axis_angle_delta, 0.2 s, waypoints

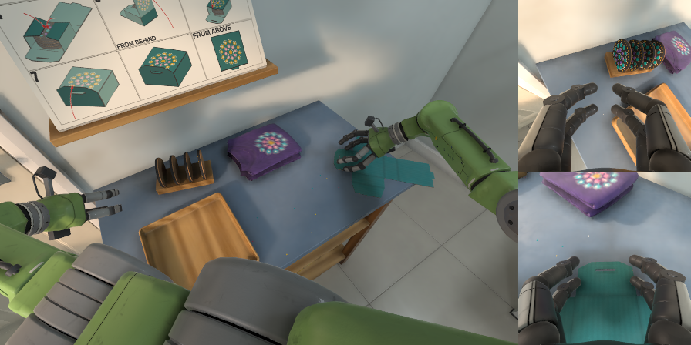R 585 -154 827, 40 58 -71, 83 -56 0, 71, tips 18 -43 146, 18 43 147, -18 48 147, -18 -46 146. L 573 527 916, 56 -43 -71, -35 -90 26, 21, tips 18 18 147, 18 -18 146, -18 -18 146, -18 18 147. Base. Camera 159 273 1399, 60 -19 -77, -32 -95 -2

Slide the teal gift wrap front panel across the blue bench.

right position: -3.4 4.4 -0.3; rotation: 0.00 0.42 -0.91 0.5; gripper: 7.1; thumb: 0.0 0.0 0.0; middle: 0.0 -0.8 0.0; ring: 0.0 0.7 0.0
left position: -0.1 0.0 0.0; gripper: 2.1; index: 0.0 0.0 0.1; middle: 0.0 0.0 0.1; ring: 0.0 -0.1 0.0
base: 0.0 0.1 0.0
